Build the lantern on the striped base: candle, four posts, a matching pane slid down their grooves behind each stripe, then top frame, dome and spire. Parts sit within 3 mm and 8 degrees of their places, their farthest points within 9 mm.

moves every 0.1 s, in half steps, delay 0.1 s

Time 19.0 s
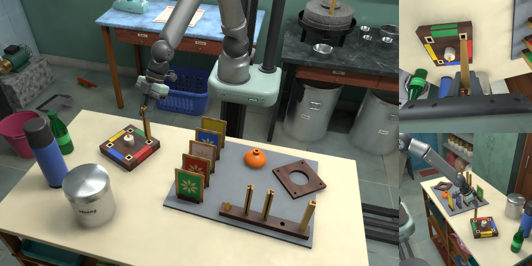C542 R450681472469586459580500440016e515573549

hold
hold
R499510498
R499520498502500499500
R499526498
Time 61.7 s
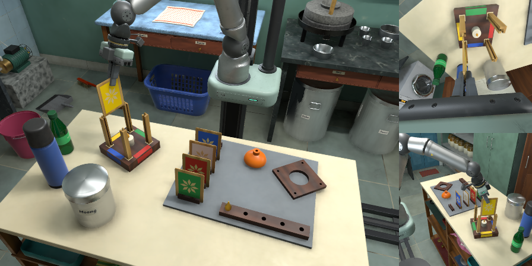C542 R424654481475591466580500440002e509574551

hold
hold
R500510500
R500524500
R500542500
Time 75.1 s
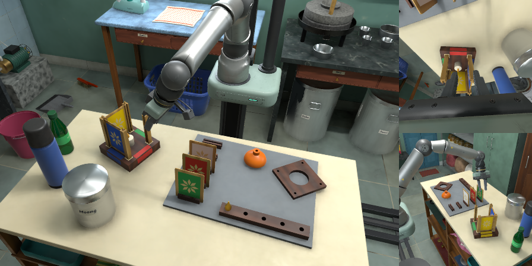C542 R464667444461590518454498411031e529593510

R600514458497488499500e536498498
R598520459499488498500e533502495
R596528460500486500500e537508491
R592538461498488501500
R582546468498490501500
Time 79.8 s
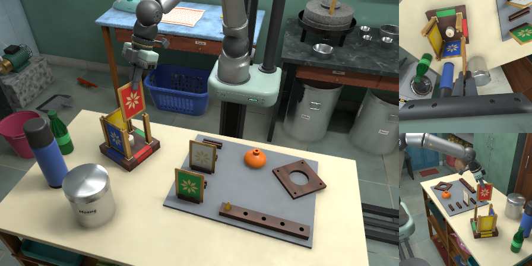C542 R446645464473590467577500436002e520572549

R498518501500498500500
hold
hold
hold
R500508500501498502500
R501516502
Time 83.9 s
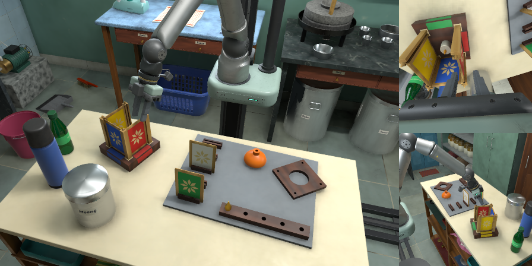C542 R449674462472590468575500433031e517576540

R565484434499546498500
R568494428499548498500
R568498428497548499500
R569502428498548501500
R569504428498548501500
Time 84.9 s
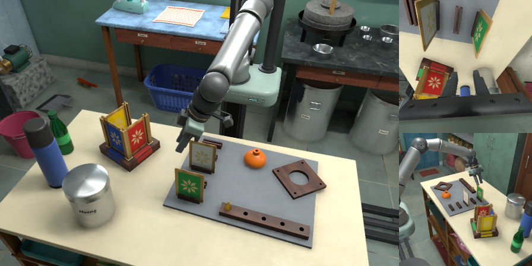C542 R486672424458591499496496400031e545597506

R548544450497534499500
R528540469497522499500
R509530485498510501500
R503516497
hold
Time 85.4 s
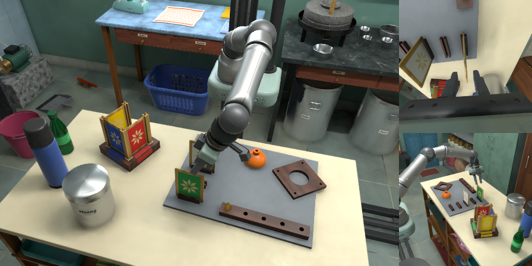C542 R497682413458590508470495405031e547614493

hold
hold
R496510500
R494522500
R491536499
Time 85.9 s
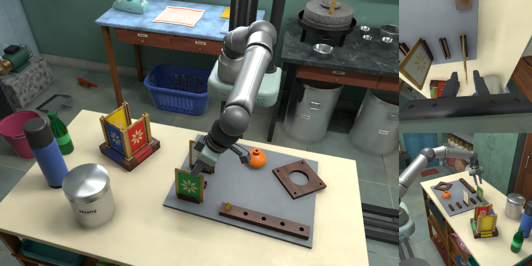C542 R497684413458590508470495405031e547615493

R489542500502500499500
R490536502
R494524500
R498510501
hold
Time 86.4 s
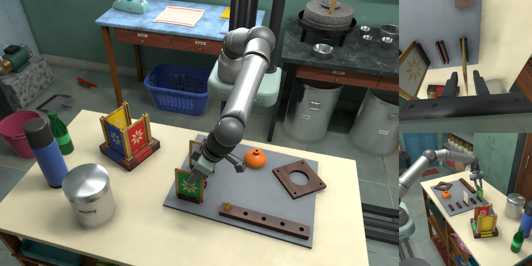C542 R495693413458590509470496405031e546618491

hold
R500500500499500498468
hold
hold
hold
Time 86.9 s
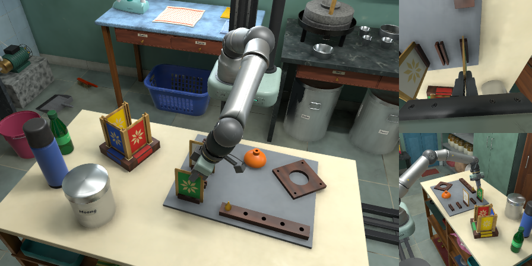C542 R495693413459591509470495405003e546618491

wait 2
R500486500
R499468503
R493452509
R487444521501502502500
R473436539501506502500
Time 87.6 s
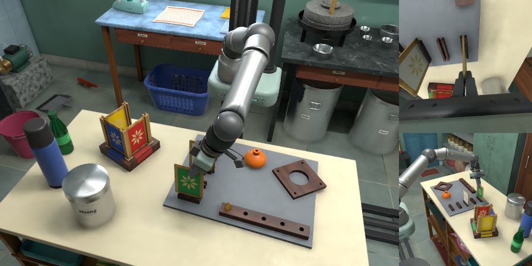C542 R494687414459591508470495405002e546615493

R458432556502508499500
R449432565502510499500
R446434568502510499500
R447436570502510499500
R444436573502512499500
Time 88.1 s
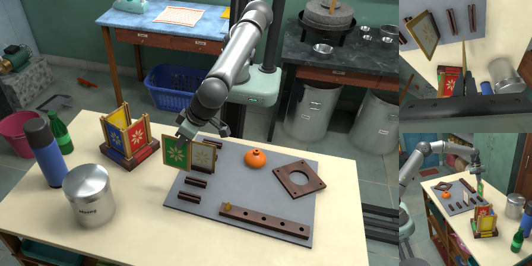C542 R483669429460591512463496407002e543600503

R443438571502512499500
R443440571502512499500
R442444574502510499500
R443446576502510499500
R441450577502512499500
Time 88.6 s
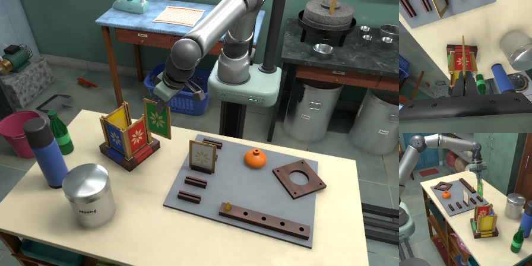C542 R467652449462591517453497412002e538589514

R438458580502512499500
R434470582502512499500
R435484583502512499500
R442508574502512499500
R456526560502510499500
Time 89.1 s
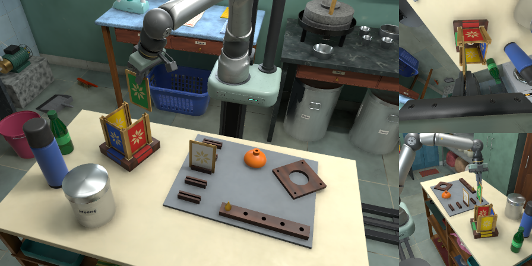C542 R449642471465591523444499417002e531582524

R473532535
R488530514
R497518503
R500506500
hold
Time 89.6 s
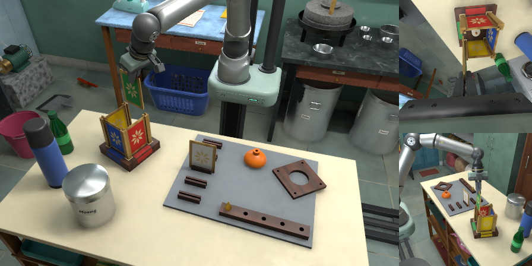C542 R443649480467591525440500420002e529581525

hold
R499508498
R499516498500502500500
R499520498
R500520500
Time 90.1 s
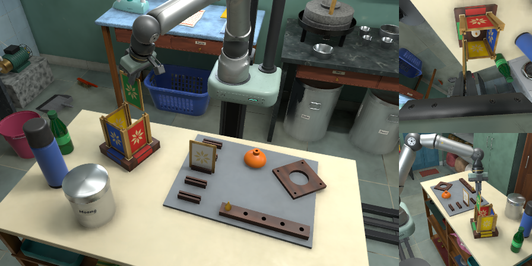C542 R443651480467591525440500420002e529582524

R500518500
R500514500
R500508500
hold
hold
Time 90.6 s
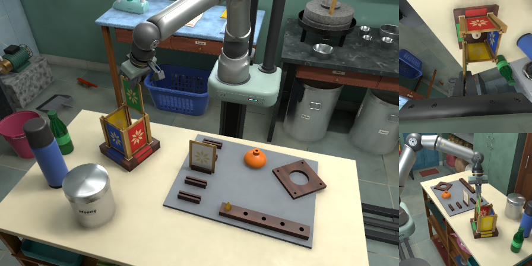C542 R442655480467591525439500421002e529583523

R502510499502498499500
R502524499
R502542499
R502556499
R500566500
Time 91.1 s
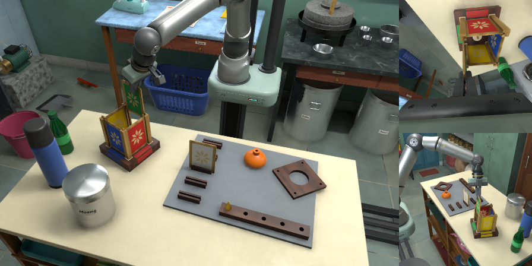C542 R443660480467591526440501420002e529584521

R500570500
R500570500
R500566500
R500556500
R500546500
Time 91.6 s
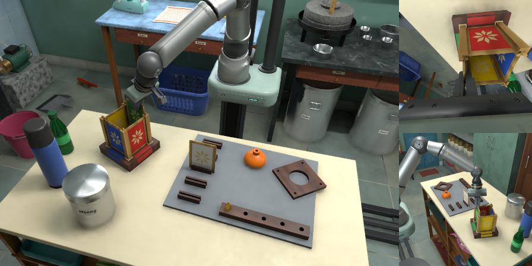C542 R443679480467591526440501420002e528589515

R500534500
R500522500
R500510500
R502504499501500502500
hold
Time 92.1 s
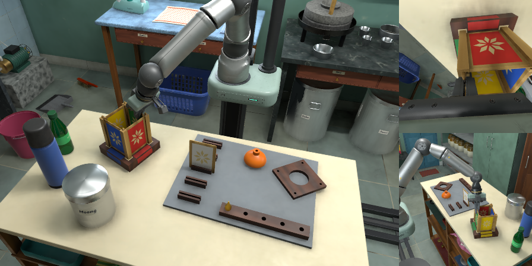C542 R443687480467591525440501420002e527592512

hold
R500506500500500500518
hold
hold
hold
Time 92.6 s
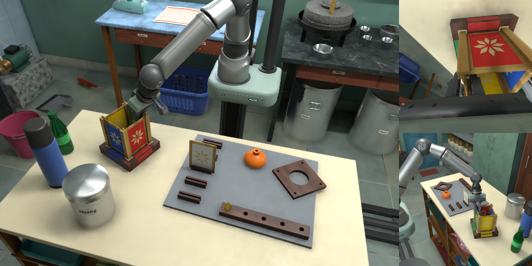C542 R443688480466591526440501420020e527592511

R500496500
R500484500
R504470498500500500536
R511450495500496500500
R522434491500488500500
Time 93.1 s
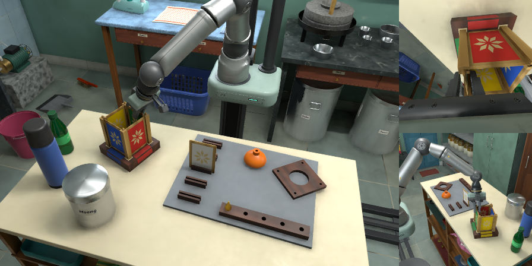C542 R443684480466591526440501420026e528591513

R548440480500472500500
R572456470501456502500
R588474466501448502500
R591490464501446502500
R591502464501444502500
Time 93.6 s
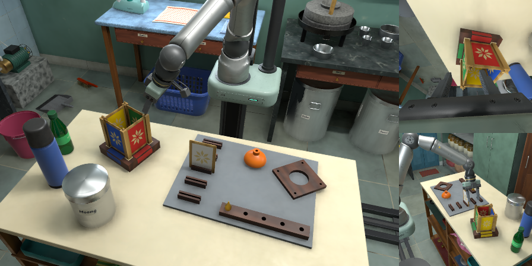C542 R458671473459590514468500405056e537580526

R593508463500444500500
R595514463500444500500
R597518462501444502500
R598520464501446502500
R596522464498446501500
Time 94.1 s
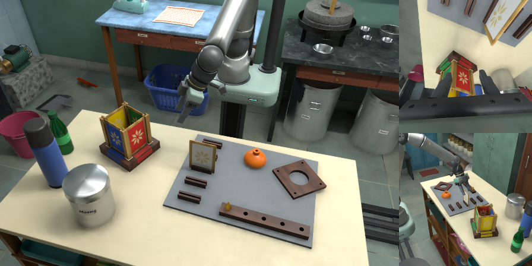C542 R482673464456590493516500401056e543574539

R597526462498444501500
R598528464500444500500
R598528465500444500500
R598528465498444501500
R600530465497446499500
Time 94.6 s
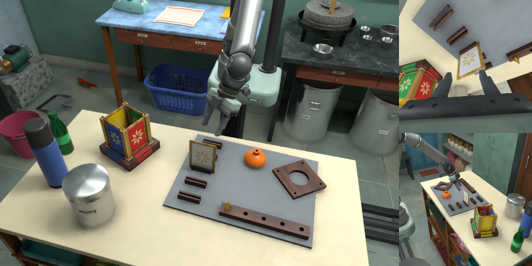C542 R509680454465589471564501423056e547573542

R602532464497446499500
R599534467498444501500
R599536467500444500500
R601536467499444498500
R601538467497444499500
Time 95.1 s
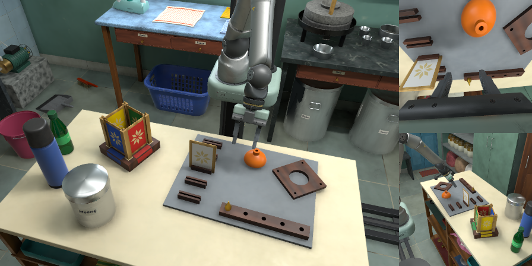C542 R540689444486588455596501472056e548576536

R602540468497444499500
R600542469499446498500
R592542470499450498500
R580542473497454499500
R554538480497468499500
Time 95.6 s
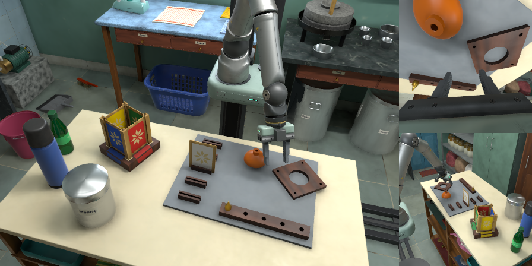C542 R567701435511588453597500524056e543583522

R528528488499484498500
R511514495
hold
hold
hold
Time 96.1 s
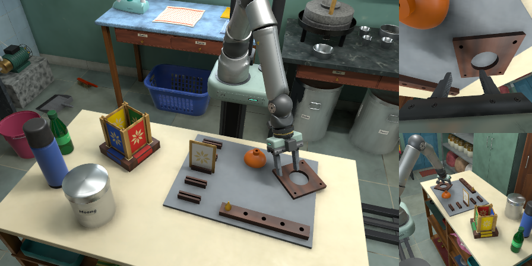C542 R575707432519587455592500539056e541589514

R499512498
R500526496
R502538490
R504544488
R502538490501500502500
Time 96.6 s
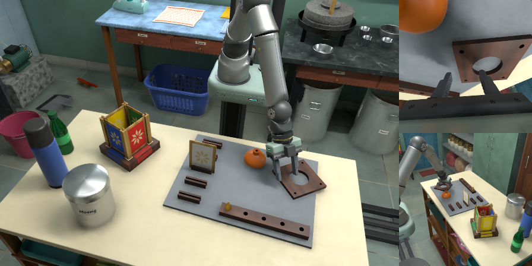C542 R576713430519587455592500539056e542591511

R502526495
R501512497500500500500
hold
R500500500
R501500502500500500460
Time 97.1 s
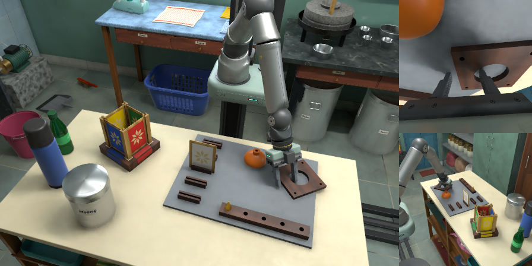C542 R576718429519587455592500539056e544595507

R500500500500500500460
R500500500500500500460
R500500500500500500467
hold
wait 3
R500486500
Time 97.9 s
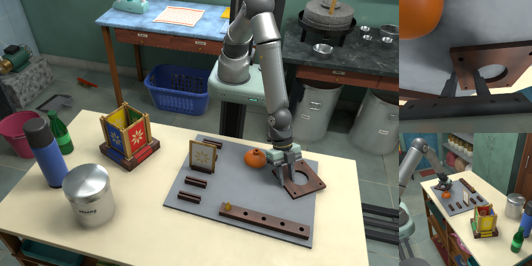C542 R576718429519587455592500539033e545595508

R496470500
R481450506500504500500
R463436511500508500500
R443430519500512500500
R429432523501514497500
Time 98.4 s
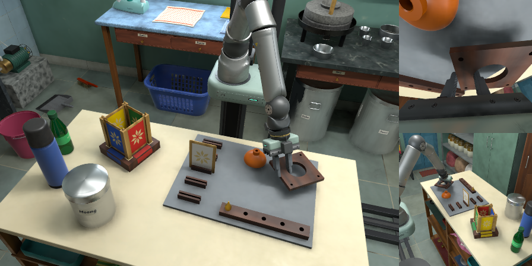C542 R570706431517587454594501535033e540589514

R419436525501514497500
R413442525500516500500
R411448526500518500500
R412452528500518500500
R408456530500518500500
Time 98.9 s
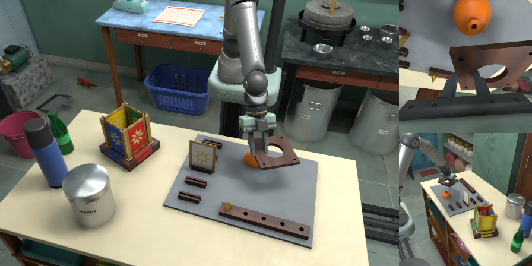C542 R547690438510587452598500520033e528578530

R406458529500518500500
R404462529502518499500
R404466529500520500500
R404468529500520500500
R404470529500520500500
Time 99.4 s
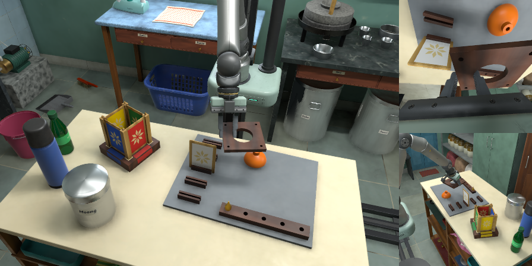C542 R521679447501587451600500502033e522573546

R402472530500520500500
R401474533500518500500
R400476531500518500500
R400480531500520500500
R399482533501520502500
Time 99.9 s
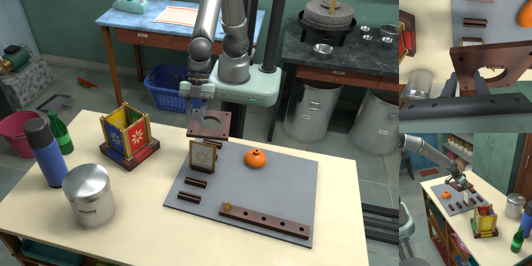C542 R493672455493587452599500484033e520570555

R399482533500520500500
R398484532500520500500
R398488532500520500500
R399490533500520500500
R399492533500520500500e467508505
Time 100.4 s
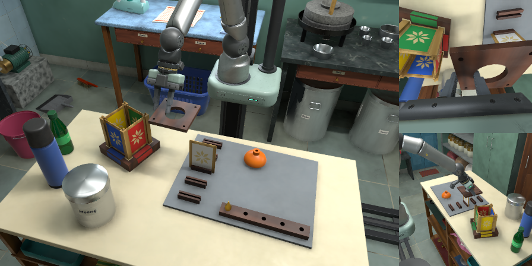C542 R465668464483587454594500465033e516571558

R398494532500520500500e464510502
R398498532500520500500e465512499
R399502533500520500500e462514496
R401506533501520502500e459516495
R412514528501518502500
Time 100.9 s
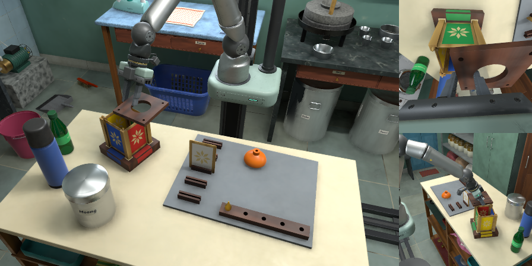C542 R436667474475588459585500448033e506574558

R428522524498516501500
R457524516498510501500
R482524508
R496514500
hold
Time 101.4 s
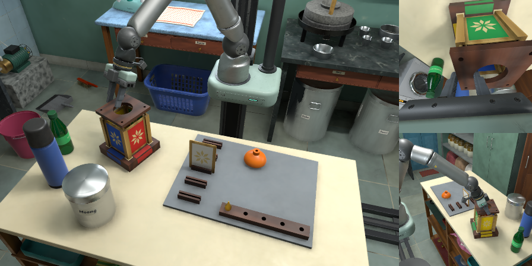C542 R423673478471587461580500440033e497578556

hold
hold
R501508502
R501518502499502498500
R500522500
R500524500
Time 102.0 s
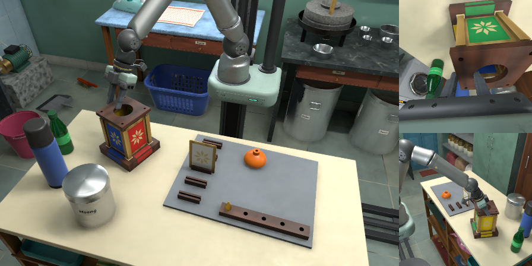C542 R423675478471587461580500440033e496578556

R500524500
R499528498
hold
R500518500500500500500
R500510500
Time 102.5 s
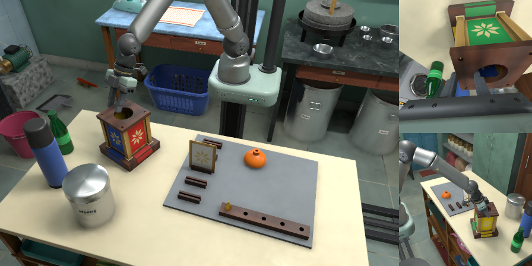C542 R423678478471587461579500439033e495579554

R501504502
R501502502
hold
hold
R500502500500500500518
hold
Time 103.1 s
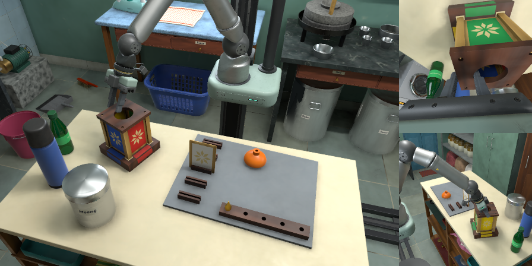C542 R423678478471587461579500439033e495579555

hold
hold
R502492499
R502480499
R513466499500498500500
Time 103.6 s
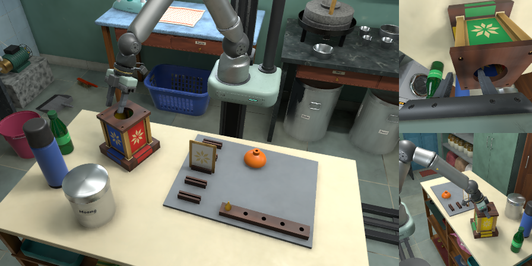C542 R423677478471587461579500439051e495579555

R529456497500494500500
R553456493500490500500
R581470486502486499500
R597484483502484499500
R603496483500482500500
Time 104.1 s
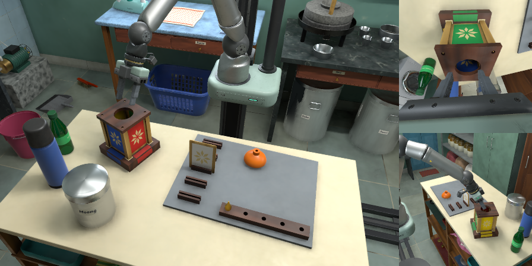C542 R437668476474588459584500446051e505574558

R604504485500482500500
R606510484502482499500
R606512484501482497500
R604514485501482497500
R602518485502482499500
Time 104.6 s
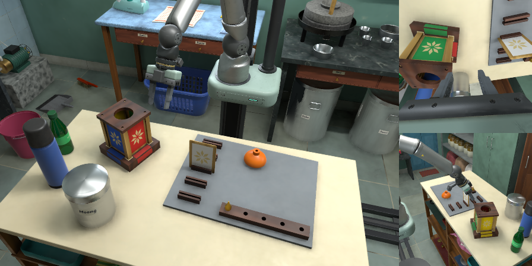C542 R467669471482588456592500462051e518570561

R602520485500482500500
R604522485500482500500
R602522485502482499500
R602526485502482499500
R602526485502482499500
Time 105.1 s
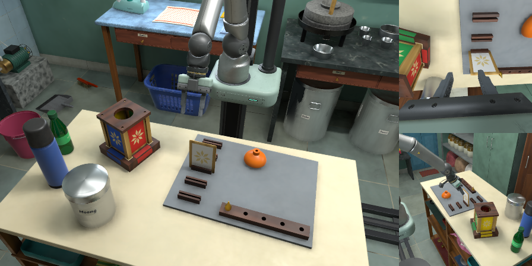C542 R495675467489588455598501478051e526568562

R602526485500482500500
R600530486499482498500
R600532486501482497500
R600534484502482499500
R600536484500482500500
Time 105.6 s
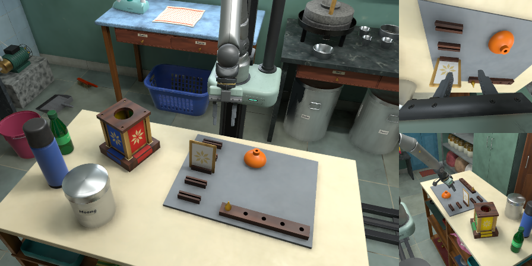C542 R521682464497589454600500493051e528569557

R598540485500484500500
R592544486502484499500
R583546485502486499500
R562542487500490500500
R538532488500492500500
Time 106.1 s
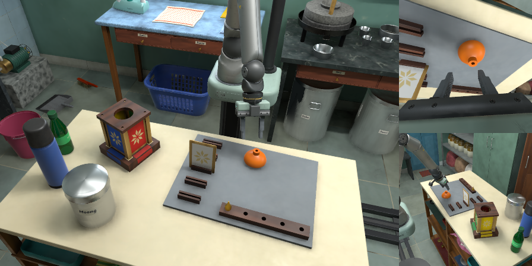C542 R548695460504589455600500509051e534572544

R517520493
R503508497
hold
hold
R498508496
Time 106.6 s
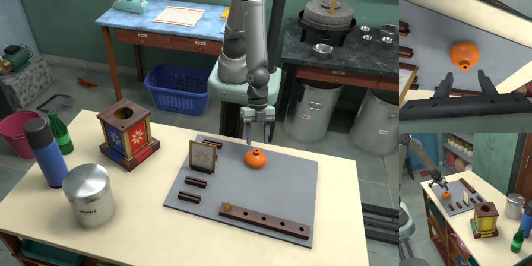C542 R551699458505589455599500512051e538574538

R501518493
R501530487
R500536485
R501530487
R501520491
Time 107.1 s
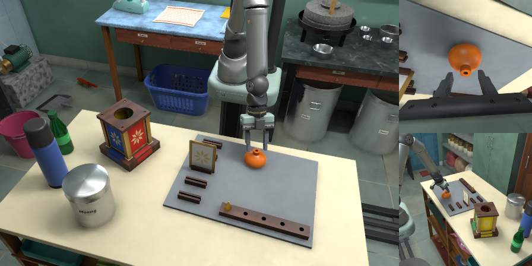C542 R551706455505589456599500512051e541577532

hold
R500502500
hold
R500500500500500500460
R500500500500500500460
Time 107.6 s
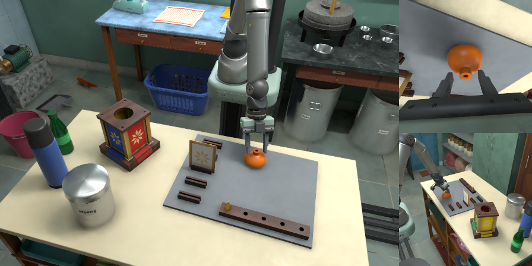C542 R552707455505589455599500512051e543579529

R500500500500500500460
R500502500500500500490
R500502500500500500490
R500502500499500498490
hold
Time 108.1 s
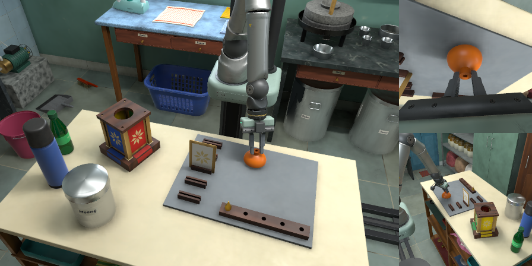C542 R552707455505589455599500512023e543579529

R500502500500500500500
hold
hold
hold
R500488500
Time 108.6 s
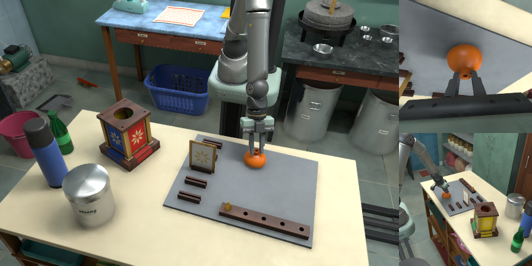C542 R552707455505589455599500512023e543579529

R496472500
R481454501500504500500
R463440505500508500500
R443432509500512500500
R426432509500516500500
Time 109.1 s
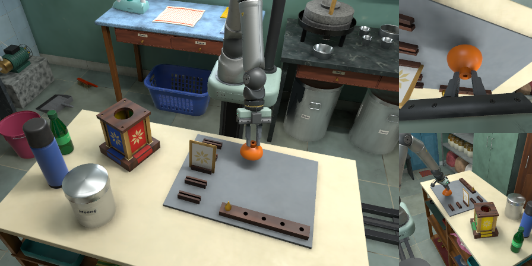C542 R546696455503589455600500507023e536575537

R419436508500518500500
R415438509500518500500
R413440510500520500500
R411442511500520500500
R409446510500520500500
